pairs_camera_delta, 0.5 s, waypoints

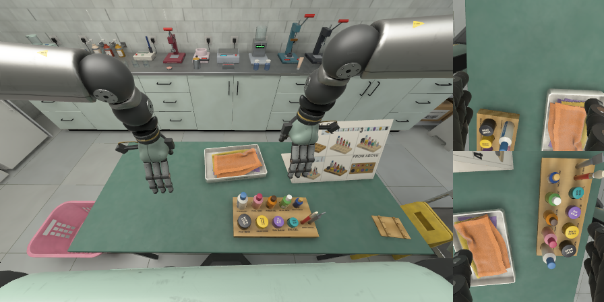R 210 11 502, 0 65 76, 9 76 -65, 126, tips 0 -76 145, 23 74 147, 0 74 147, -23 74 147. L -200 58 505, 1 65 76, -8 -76 65, 126, tips 0 76 145, 23 -75 147, 0 -74 147, -23 -74 146. Base. Camera 687, 0 -64 -77

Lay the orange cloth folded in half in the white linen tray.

done
